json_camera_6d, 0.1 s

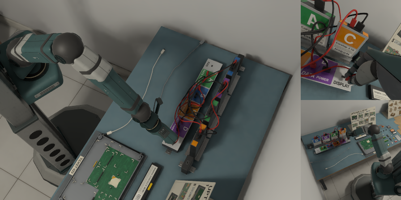R 84 157 1437, 13 24 96, 73 64 -26, 0, tips 2 40 123, 18 46 124, 6 45 65. Base. Camera 1431, -7 -44 -89
{"arm": {"position": [0.084, 0.157, 1.437], "rotation": [0.676, -0.731, 0.094, 0.725, 0.637, -0.260], "gripper": 0.000, "thumb": [0.002, 0.040, 0.123], "index": [0.018, 0.046, 0.124], "middle": [0.006, 0.045, 0.065]}, "base": [0.000, 0.000, 0.000]}

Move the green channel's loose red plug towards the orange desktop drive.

{"arm": {"position": [0.075, 0.154, 1.434], "rotation": [0.588, -0.782, 0.205, 0.799, 0.525, -0.293], "gripper": 0.000, "thumb": [0.015, 0.049, 0.122], "index": [0.019, 0.041, 0.122], "middle": [0.006, 0.044, 0.065]}, "base": [0.000, 0.000, 0.000]}
